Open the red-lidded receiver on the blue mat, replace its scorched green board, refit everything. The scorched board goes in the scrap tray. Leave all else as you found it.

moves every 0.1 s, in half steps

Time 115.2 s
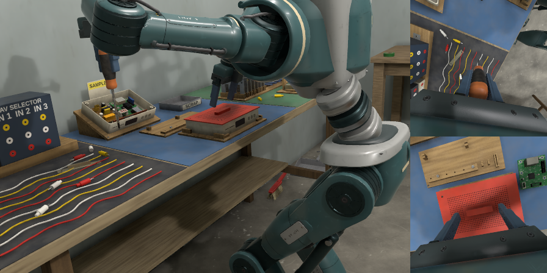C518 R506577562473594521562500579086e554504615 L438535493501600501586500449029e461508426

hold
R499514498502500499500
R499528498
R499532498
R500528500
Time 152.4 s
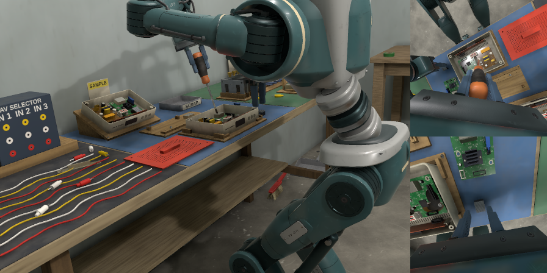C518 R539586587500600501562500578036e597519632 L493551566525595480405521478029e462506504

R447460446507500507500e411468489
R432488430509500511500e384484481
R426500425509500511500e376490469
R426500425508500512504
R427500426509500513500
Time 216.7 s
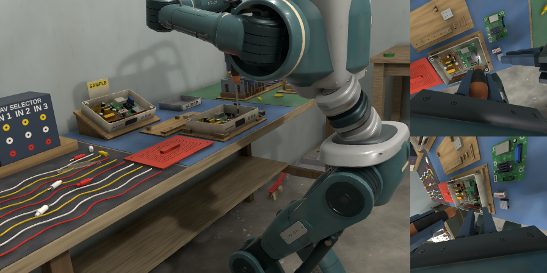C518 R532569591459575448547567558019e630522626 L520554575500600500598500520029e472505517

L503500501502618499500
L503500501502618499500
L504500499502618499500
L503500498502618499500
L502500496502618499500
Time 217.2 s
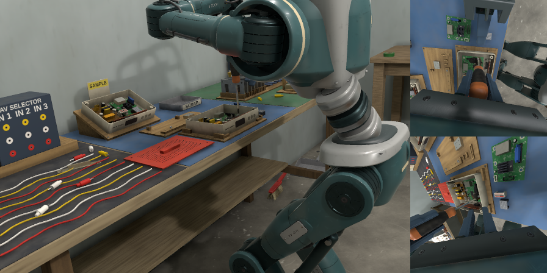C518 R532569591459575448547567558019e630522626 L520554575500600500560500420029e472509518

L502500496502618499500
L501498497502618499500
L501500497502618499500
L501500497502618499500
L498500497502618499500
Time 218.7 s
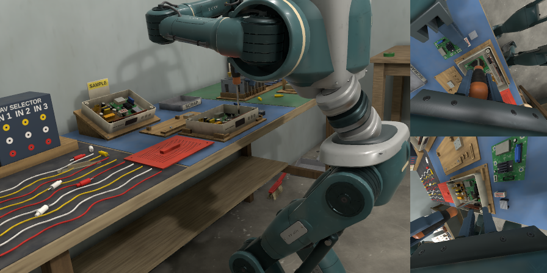C518 R532569590459575448547567558019e630522626 L521555575501600501527500404029e472512518

L497510502497382502500
L497510502497382502500
L496510501497382502500
L496510501497382502500
L496510501497382502500
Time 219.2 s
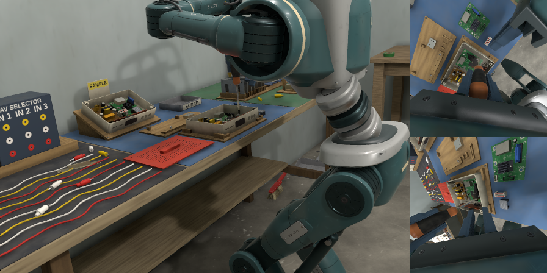C518 R532569590459575448546567558019e630522626 L520555576501600501598499480029e472509518

L494510499497380502500
L494510499497380502500
L494510499497382502500
L496510498497382502500
L495510496497382502500
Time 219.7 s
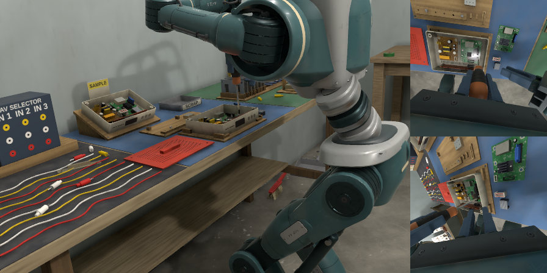C518 R532569590458575448546567558019e630522626 L519555575501600501562499578029e472505517

L495510496497382502500
L498510497495382503500
L498510497495382503500
L499510496497382502500
L497510495497390502500
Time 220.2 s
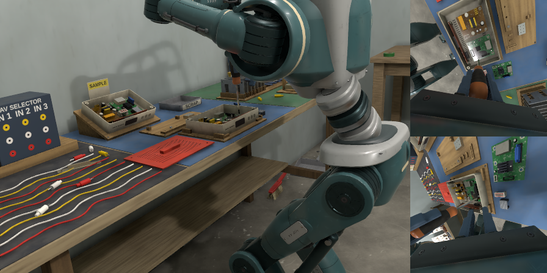C518 R532569590459575448546567558019e630522626 L519555575502600501460500592029e472499515

L498510497497430502500
L498510497497474502500
hold
hold
L497498499497492502500
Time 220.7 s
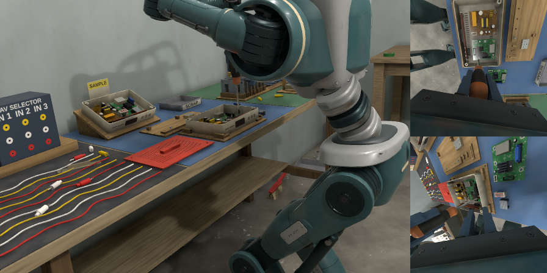C518 R532569591459575448546567558019e630522626 L519555574502600501442500581029e473497514

L497486499497494502500
L498478504498534501500
L497478507502578499500
L497488507502598499500
L498496504503602501500
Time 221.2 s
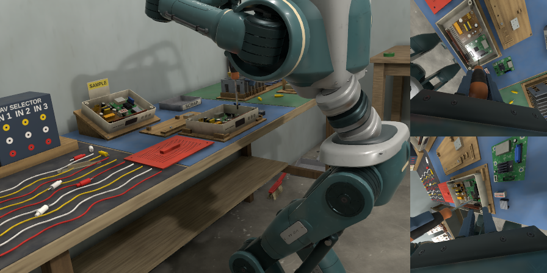C518 R532569591459575448547567558019e630522626 L518551575501600499494501600029e473498516

L501500502503604501500
L501500502502604499500
L502500503502602499500
L502500503502602499500
L501500502502602499500
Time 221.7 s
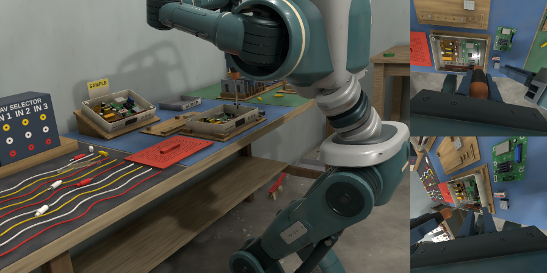C518 R532569591459575448547567558019e630522626 L519551576500600500579500561029e473503517

L503500501502604499500
L503500501502604499500
L503500501502602499500
L504500499502602499500
L504500499502604499500
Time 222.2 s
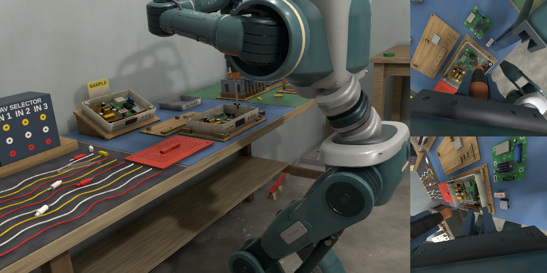C518 R532569591459575448547567558019e630522626 L520551576501600500597499477029e473507518

L502500499502604499500
L502500499502602499500
L503500498502602499500
L502500496503602501500
L501500497503602501500e498496497
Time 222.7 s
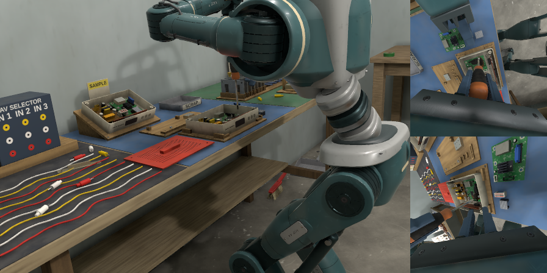C518 R532569591459575448547567558019e630522626 L520551576500600501526501404029e472511519

L499500498502604499500e501484497
L498498497500604500500
L498498497502602499500
L501500497502602499500
L499500498502604499500
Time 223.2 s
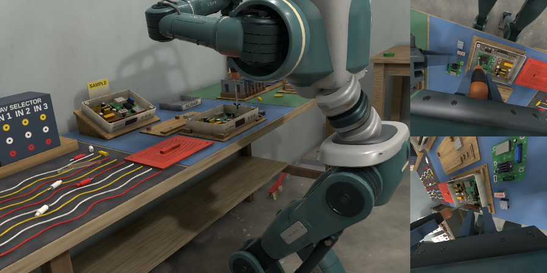C518 R532569591459575448547567558019e630522626 L520551575501600501434501425029e472511518

L499500498500604500500e499488496
L496500498500602500500
L497498499502602499500
L497500499502602499500
L497500499503604501500
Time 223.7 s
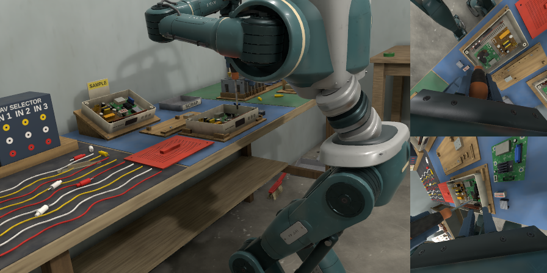C518 R532569591459575448547567558019e630523626 L519551575501600500401501512029e472511518

L498500501502596499500
L498500501500560500500
hold
hold
L500500500500500500500
hold
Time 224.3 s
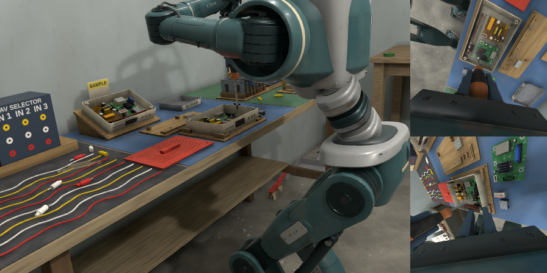C518 R532569591459575448547567558019e630523626 L519551575500600500412501547029e472513519

hold
L502510499502500499500
L503522498
L501524497
L501520497
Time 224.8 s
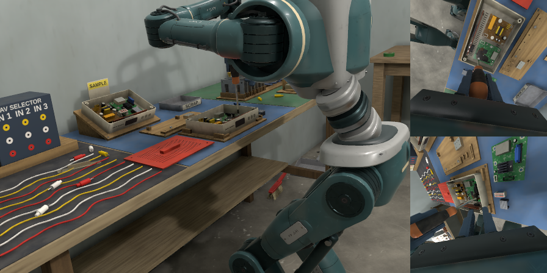C518 R532569591459575448547567558019e630523626 L519555574501600500412501547029e471515518

L500512500
hold
hold
L503506501500450500500
L504506499500400500500
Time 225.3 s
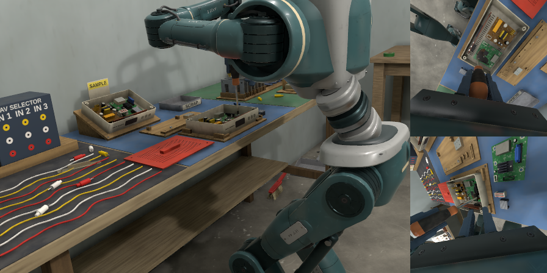C518 R532569590459575448547566558019e630523626 L519556574501600500403500523029e471515518

L504506499498384501500e498488497
L504506499497382499500
L504506502498380501500
L504506502498380501500
L504506502499382498500
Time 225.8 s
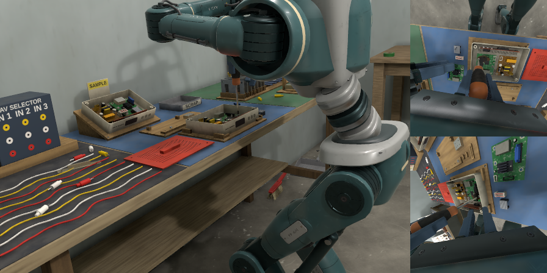C518 R532569591459575448547567558019e630522626 L520556574500600500436500423029e472511518

L502506503499382498500
L502506503497380499500
L502506503498380501500
L501506502498382501500e503482498
L499506503499382498500
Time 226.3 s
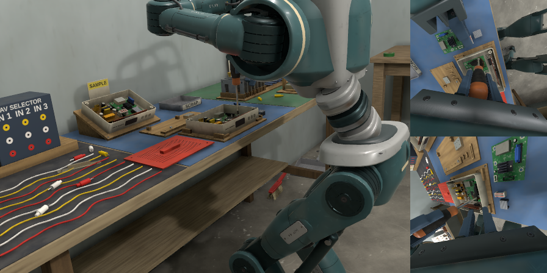C518 R532569591459575448546566558019e630522626 L520556575500600500541501409029e472507518

L499506503499380498500
L499506503497380499500
L499506503497382499500
L498506501497382499500
L498506501500380500500
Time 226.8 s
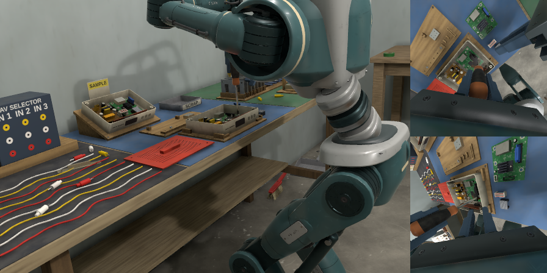C518 R532569591459575448546566558019e630522626 L520556576500600500600500498029e473503517

L499506498500380500500
L497506499499380498500
L497506499499382498500
L499506498497382499500e506474494
L501506497498380501500
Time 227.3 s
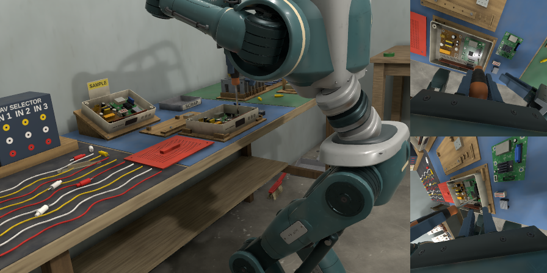C518 R532569591459575448547567558019e630522626 L519556575500600499545500589029e474496516

L501506497498380501500
L501506497500382500500
L502506496500382500500
L503506498500388500500
L502506499499430498500
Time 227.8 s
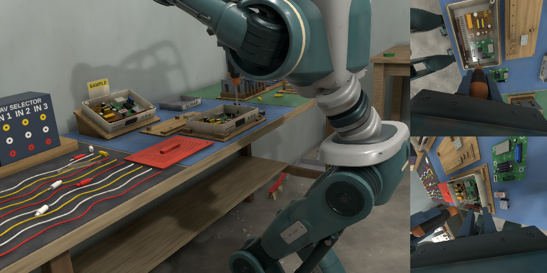C518 R532569590459575448547567558019e630522626 L519556574500600500446500584029e477489514

L501508502499474498500
hold
hold
L500496500502520499500
L501488502502544499500
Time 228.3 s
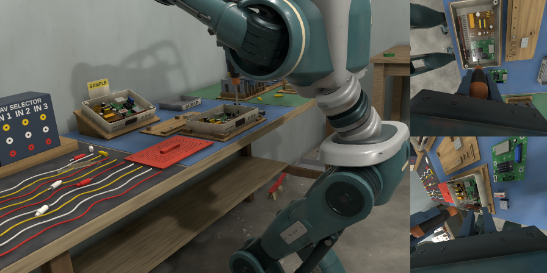C518 R532569591459575448547567558019e630522626 L519555575501600500450500587029e477488514

L499488503502576499500
L499494503502604499500
L499498503502614499500
L501500504502616499500
L502500503502618499500
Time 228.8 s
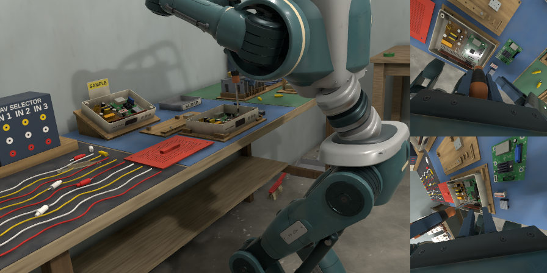C518 R532569591459575448547567558019e630522626 L519554575501600499546500589029e474495515

L502500503503618501500
L502500503503618501500
L504500502502618499500
L504500499502618499500
L504500499502618499500
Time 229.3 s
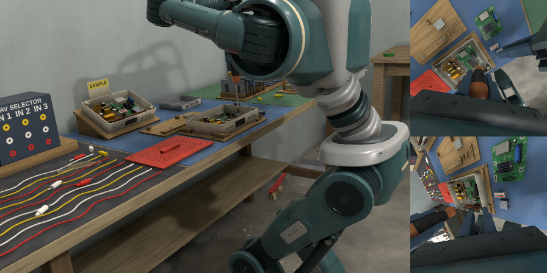C518 R532569591459575448547567558019e630522626 L520554576500600500600500497029e473501517

L503500498502618499500
L503500498502618499500
L503498498502618499500
L503500498502618499500
L502500496502618499500
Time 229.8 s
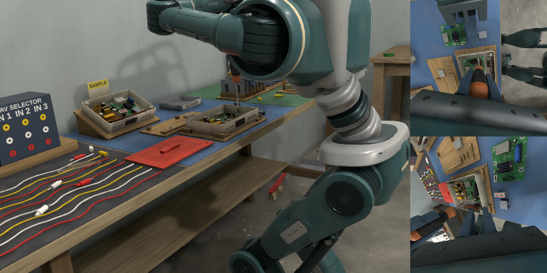C518 R532569591459575448547567558019e630522626 L521554575500600500551500414029e472507518

L501500497502616499500
L499500498502616499500
L499500496502618499500
L499500496502618499500
L498500497503614501500
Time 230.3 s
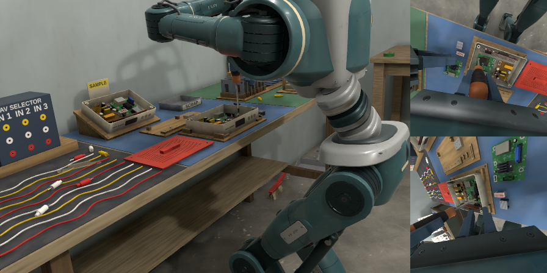C518 R532569591459575448547567558019e630522626 L521554574501600501445501417029e472511518

L499510498500588500500
L499516498500548500500
L500512500500480500500
L501504502500418500500
L502504503497388499500
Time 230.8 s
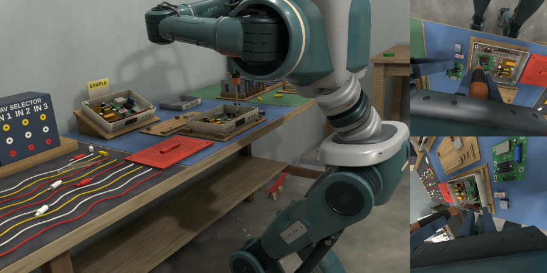C518 R532569591459575448546567558019e630522626 L520556574500600501443501418029e471512518

L502504503497382499500
L502504503498382501500
L502504503498382501500
L501504504497382499500e503480498
L499504503497382499500
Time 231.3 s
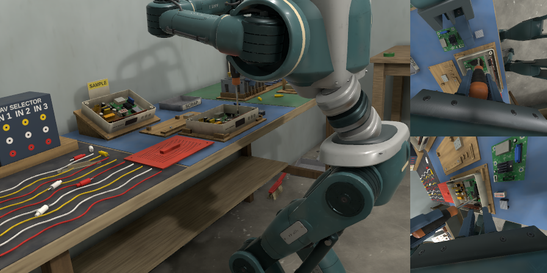C518 R532569591459575448547566558019e630522626 L520556576500600500547500412029e472508518

L499504503497382499500
L498504501498382501500
L498504501498382501500
L498504501499382498500
L497504499499382498500
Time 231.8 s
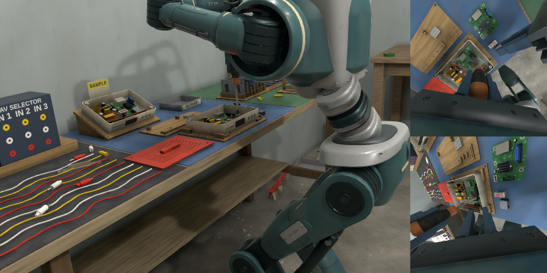C518 R532569591459575448546567558019e630522626 L520556576500600500600500491029e473504517

L499504498497382499500
L499504498497382499500
L499504498497382499500
L499504498500382500500
L501504497500382500500
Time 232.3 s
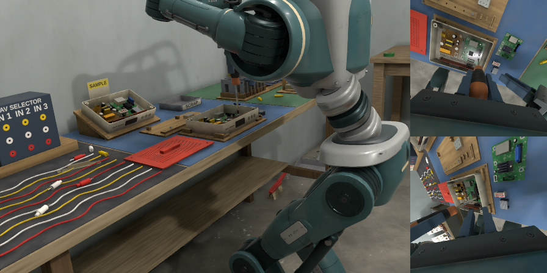C518 R532569591459575448547567558019e630522626 L519556575500600500553500585029e474498516

L501504497499382498500
L501506497499382498500
L502506499498382501500
L503504498498390501500
L502506499500430500500
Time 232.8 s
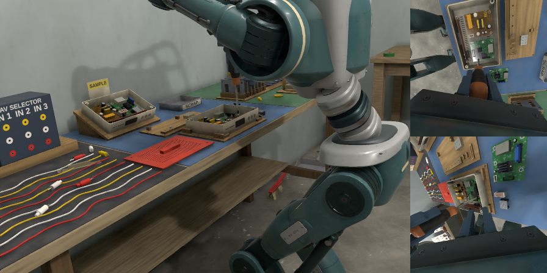C518 R532569591459575448547567558019e630522626 L519556574500600500446500584029e476491514

hold
L500506500501494497500
hold
L501504502500502500500
L501496502500518500500
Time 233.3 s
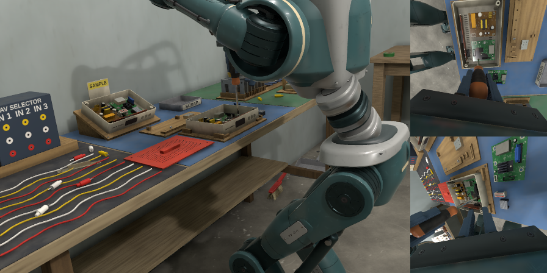C518 R532569591459575448547567558019e630522626 L519556574500600500444500583029e476490514

L499488503502540499500
L499486503501572497500
L499494503502602499500
L499500503502616499500
L499500503502618499500
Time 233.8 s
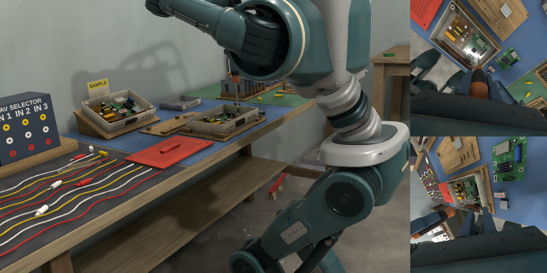C518 R532569591459575448547567558019e630522626 L519554575501600500525500597029e474495515

L502498503502618499500
L502500503502618499500
L504500502502618499500
L504500502503616498500
L503500501503616498500
